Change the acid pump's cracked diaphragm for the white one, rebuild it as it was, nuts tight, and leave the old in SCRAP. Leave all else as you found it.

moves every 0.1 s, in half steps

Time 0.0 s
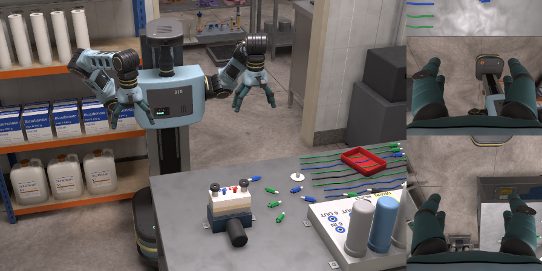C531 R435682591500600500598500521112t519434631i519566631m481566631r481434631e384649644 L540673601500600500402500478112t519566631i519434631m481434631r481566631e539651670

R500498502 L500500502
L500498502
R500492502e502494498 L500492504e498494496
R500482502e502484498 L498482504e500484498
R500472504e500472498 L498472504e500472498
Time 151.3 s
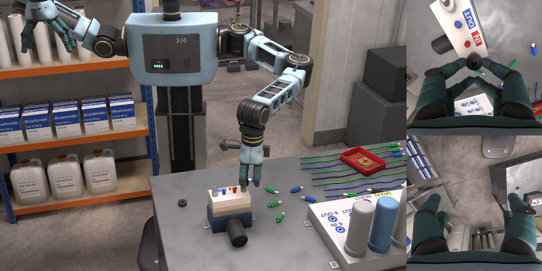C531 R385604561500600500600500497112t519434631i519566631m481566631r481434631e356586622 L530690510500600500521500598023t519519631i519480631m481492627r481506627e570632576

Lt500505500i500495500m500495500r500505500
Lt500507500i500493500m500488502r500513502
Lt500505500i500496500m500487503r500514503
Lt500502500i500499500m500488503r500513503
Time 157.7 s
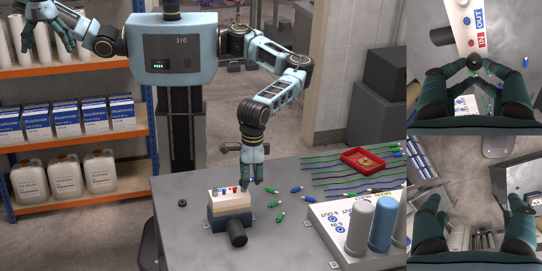C531 R385604561500600500600500497112t519434631i519566631m481566631r481434631e355586622 L530690511500600500503500600021t519519630i519481631m481494626r481506627e571633576

L499498492498568500500t500496499i500506498m500502499r500498499e491492491
L500498496500538500500t500501500i500499500m500499500r500501500
L500498500500516500500t500503500i500497500m500497500r500503500
Lt500505500i500495500m500495500r500505500
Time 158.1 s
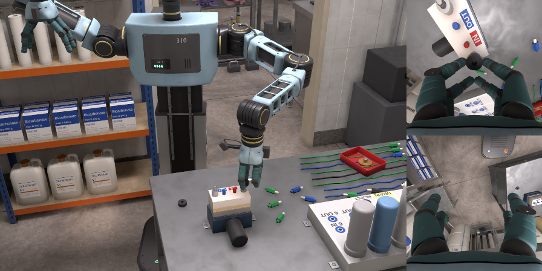C531 R385604561500600500600500497112t519434631i519566631m481566631r481434631e355586622 L530690510500600500527500596027t519522631i519479631m481492627r481508627e570632575

Lt500506500i500495500m500488503r500512503
Lt500503501m500486504r500513504
Li500498500m500488503r500512503
Lt500499500m500492502r500508502
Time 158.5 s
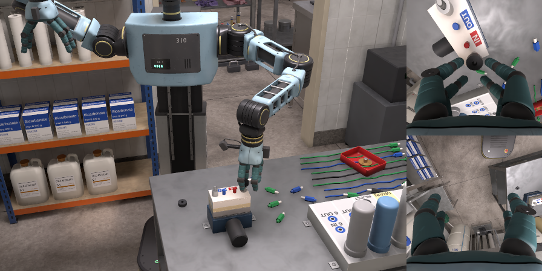C531 R385604561500600500600500497112t519434631i519566631m481566631r481434631e355586622 L530690509500600500527500596035t519526631i519475631m481479630r481521630e570632575

L503500508500474500500m500495501r500505501
L503500514500428500500
L500500522500386500500
L496498524500362500500
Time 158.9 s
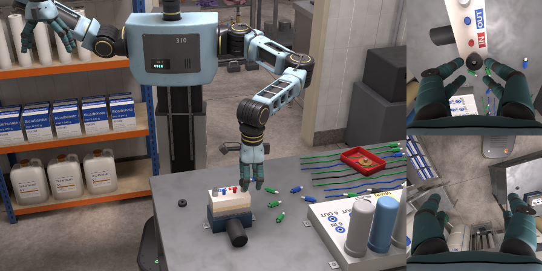C531 R385604561500600500600500497112t519434631i519566631m481566631r481434631e355586622 L530690512500600500484500599034t519525631i519475631m481476631r481524631e571632576

L492498524500354500500
L489498521500350500500
L485500519500350500500
L481500517500350500500
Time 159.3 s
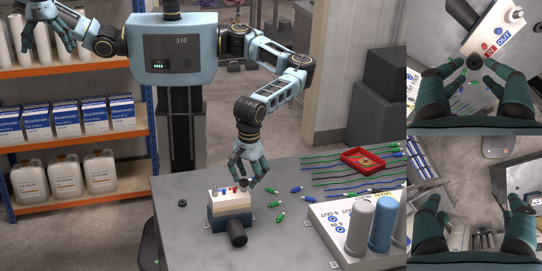C531 R385604561500600500600500497112t519434631i519566631m481566631r481434631e356586622 L528690515500600500414500550034t519525631i519475631m481476631r481524631e572633577

L477500510498352500500
L476498504498352500500
L476498500500350500500e485500489
L478498494500350500500
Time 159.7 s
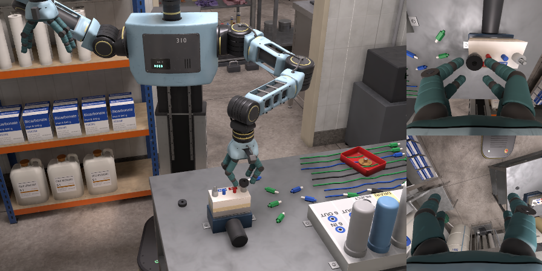C531 R385604561500600500600500497112t519434631i519566631m481566631r481434631e356586622 L524690515500600500406500466034t519525631i519475631m481476631r481524631e571634577

L481498491500350500500
L485500487498352500500
L487500483498352500500
L491500479498350500500
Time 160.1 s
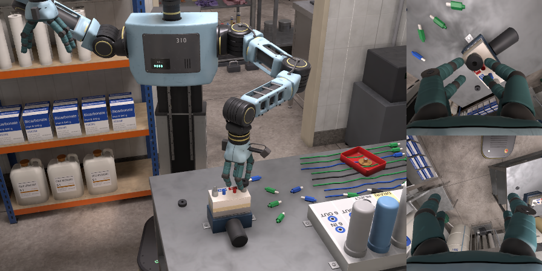C531 R385604561500600500600500497112t519434631i519566631m481566631r481434631e355586622 L521690512501600500466500406034t519525631i519475631m481476631r481524631e568635574

L498498478500350500500
L504500478500350500500
L507498480498352500500
L511498483498352500500
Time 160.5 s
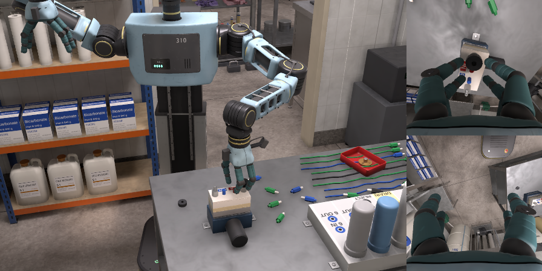C531 R385604561500600500600500497112t519434631i519566631m481566631r481434631e355586622 L522690508501600500551500414034t519525631i519475631m481476631r481524631e564636572

L517498485498352500500
L521498489498350500500
L523498494498350500500
L524500498500350502500
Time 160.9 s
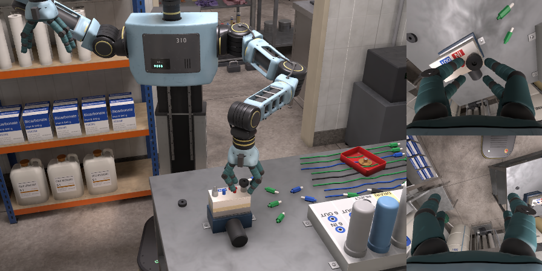C531 R385604561500600500600500497112t519434631i519566631m481566631r481434631e355586622 L525690506501600500599499485034t519525631i519475631m481476631r481524631e564637572

L522500502500370502500t500489500i500511500m500510500r500490500
L518500503500404500500t500497500i500506499m500505499r500495499
L510498505500442500500t500497500i500504500m500503500r500496500
Lt500501500m500504500r500495500
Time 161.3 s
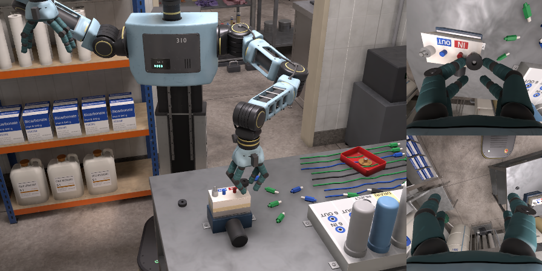C531 R385604561500600500600500497112t519434631i519566631m481566631r481434631e355586622 L528690506500600500592500538026t519521631i519479631m481481630r481519631e565638573

Lr500496501
hold
Lt500497499i500505499m500503499r500497499
Lt500492498i500512496m500509497r500491496
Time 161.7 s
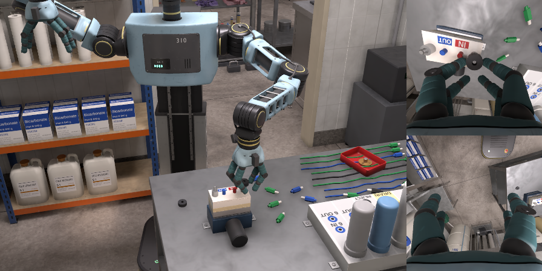C531 R385604561500600500600500497112t519434631i519566631m481566631r481434631e355586622 L528690506500600500592500540025t518521631i519480631m481485630r481515631e565638573

L500500502500508500500m500508497
L494500502500548500500t500492498i500512496m500507497r500492497
L486500501500594500500i500512496m500504498
L480498503500626500500t500492498i500513496m500503499
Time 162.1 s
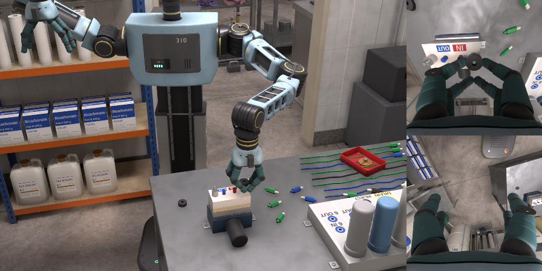C531 R385604561500600500600500497112t519434631i519566631m481566631r481434631e355586622 L526690506500600500600500508022t518519631i519481631m481492628r481507628e565638573

L478498504500640500500t500491497i500515495m500504499r500496499
L479498511500644500500t500489496i500518493m500506497r500494497
L481498515498646500500t500488495i500520492m500508496r500492496
L485500519500646500500t500486495i500522491m500510495r500490495
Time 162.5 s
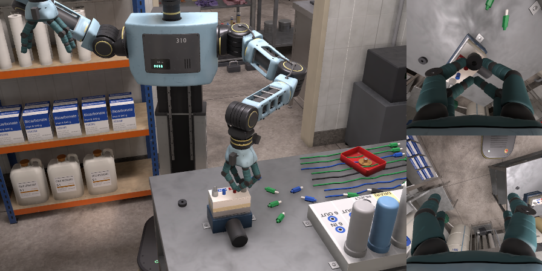C531 R385604561500600500600500497112t519434631i519566631m481566631r481434631e355586622 L522690507500600500572500431021t519518630i519481631m481493627r481505627e564637572

L488500523500646500500t500485494i500523490m500511494r500489494
L492498526500646500500e512490505
L498498526500646500500i500523490e516488507
L504498526500646500500m500511495
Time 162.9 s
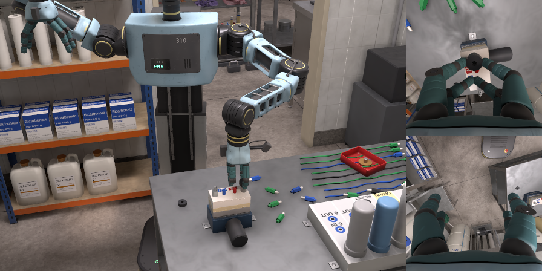C531 R385604561500600500600500497112t519434631i519566631m481566631r481434631e355586622 L521690511500600500494500400021t519518630i519481631m481494627r481505627e566635573

L508498525500646500500
L512498523500646500500
L517498521500646500500
L521498517500646500500
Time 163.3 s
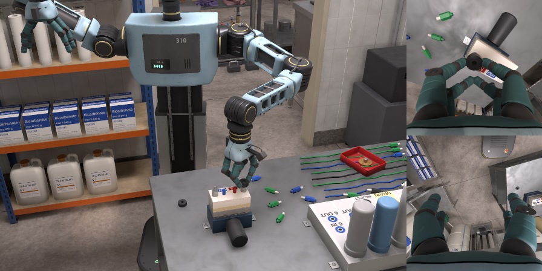C531 R385604561500600500600500497112t519434631i519566631m481566631r481434631e356586622 L523690515500600499420500439021t519518630i519481631m481494627r481505627e569634575

L523498512500646500500
L526498508500646498500
L524498502500646498500
L524498498500646500500
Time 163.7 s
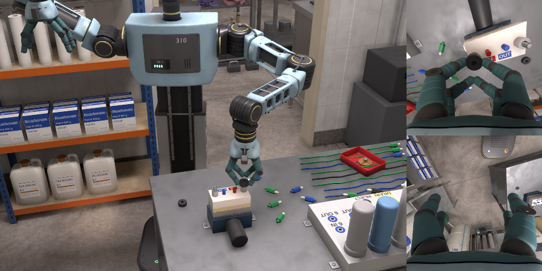C531 R385604561500600500600500497112t519434631i519566631m481566631r481434631e356586622 L527690516500600500402501521021t519518630i519481631m481494627r481505627e572634577

L523498492500646500500
L521498487500646500500
L517498483500646500500
L511498481500646500500
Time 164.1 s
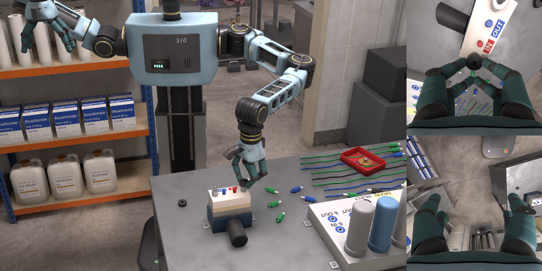C531 R385604561500600500600500497112t519434631i519566631m481566631r481434631e356586622 L530690513500600500452500588021t519518630i519481631m481494627r481505627e572633577

L507498480500642500500
L503498482500626500500
L501498486500602500500t500489496i500518493m500508496r500492496
L499498492500568500500t500496499i500506498m500503499r500497499
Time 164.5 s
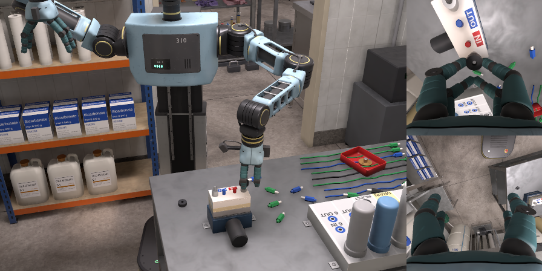C531 R385604561500600500600500497112t519434631i519566631m481566631r481434631e356586622 L530690510500600500520500598021t519518630i519481631m481494627r481505627e570633576

L498498496498538500500t500501500i500499500m500499500r500501500
L500498500t500503500i500497500m500497500r500503500
L500498502500506500500t500505500i500495500m500495500r500505500
L502500502500502500500t500507500i500493500m500487502r500513502
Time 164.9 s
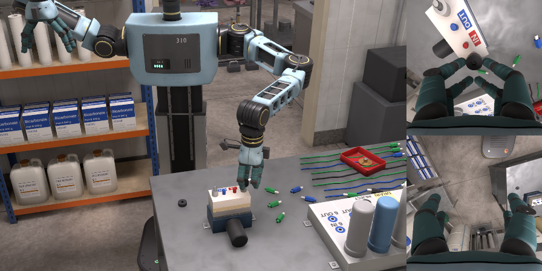C531 R385604561500600500600500497112t519434631i519566631m481566631r481434631e356586622 L530690509500600500531500595029t519523631i519477631m481490628r481509628e570632575

Lt500504500i500496500m500486503r500514503
Lt500501500i500499500m500488503r500513503
hold
L502498506500474500500m500496501r500505501
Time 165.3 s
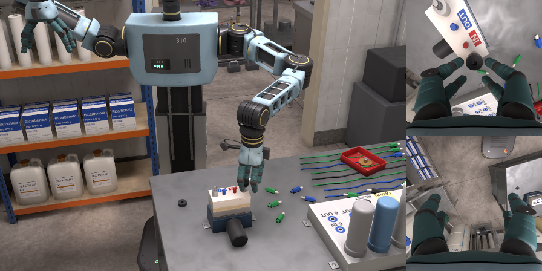C531 R385604561500600500600500497112t519434631i519566631m481566631r481434631e356586622 L530691509500600500531500595034t519525631i519475631m481477631r481523631e570632575

L501498514500426500500e506496504
L500498522500384500500m500498500e511498509
L498498526500362500500e513500511
L494500526500354500500e510500507
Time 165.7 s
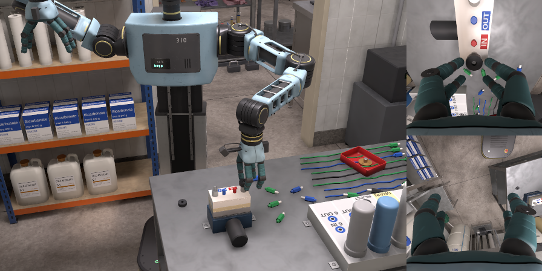C531 R385604561500600500600500497112t519434631i519566631m481566631r481434631e355585622 L530690512500600500467500594034t519525631i519475631m481475631r481524631e571632577

L488498523500352500500e506502504
L485498519500350500500
L481498515500350500500
L479500511498350500500
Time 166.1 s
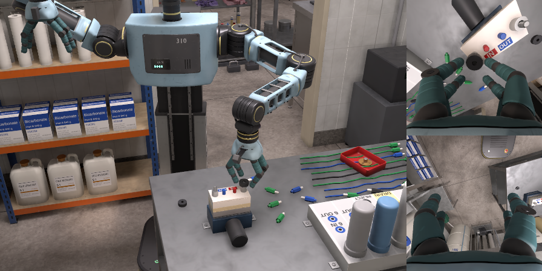C531 R385604561500600500600500497112t519434631i519566631m481566631r481434631e356586622 L527690515501600500406500535034t519525631i519475631m481475631r481524631e572633577

L477500506498352500500
L478500502498352500500
L478500496500350502500
L479498490500350502500
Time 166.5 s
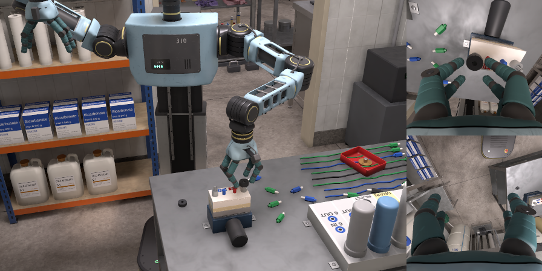C531 R385604561500600500600500497112t519434631i519566631m481566631r481434631e356586622 L523690515500600500413500450034t519525631i519475631m481475631r481524631e570634576

L481498487500350500500
L487500483500352500500
L491500481500352500500
L495500480498352500500
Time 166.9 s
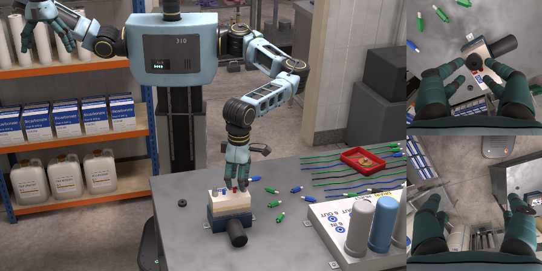C531 R385604561500600500600500497112t519434631i519566631m481566631r481434631e356586622 L521690512500600500483500401034t519525631i519475631m481475631r481524631e567635574

L502498478498350500500
L508498478498350500500
L511498481500350500500
L517500485500352500500
